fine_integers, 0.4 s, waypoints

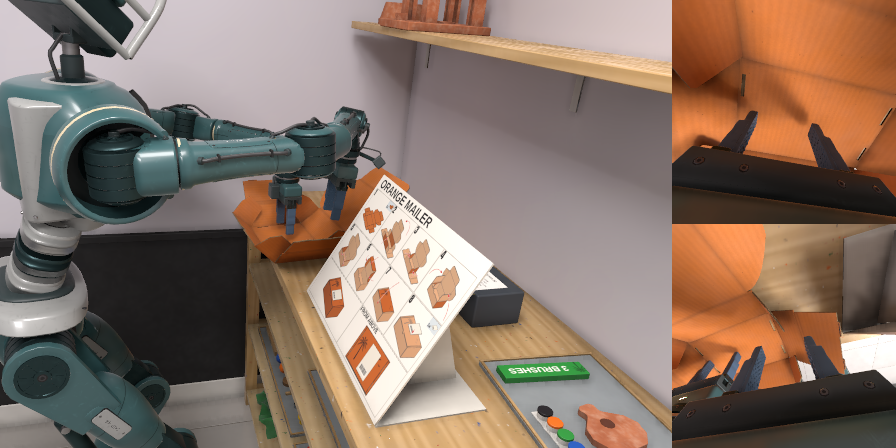R 550 -59 957, -12 3 -99, -28 -96 0, 55. L 528 128 853, -1 -1 -100, -16 -99 1, 71. Base. Camera -114 -1083 1408, 51 77 -37, 85 -53 8
54996,-5943,95729,-30876,4399,2011,5503,52756,12803,85297,31221,-2507,-104,7129,0,0,0

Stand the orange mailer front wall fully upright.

57057,-5481,95106,-31069,3150,2016,5503,51872,14863,92271,29860,4281,-703,8621,2,-1,-2
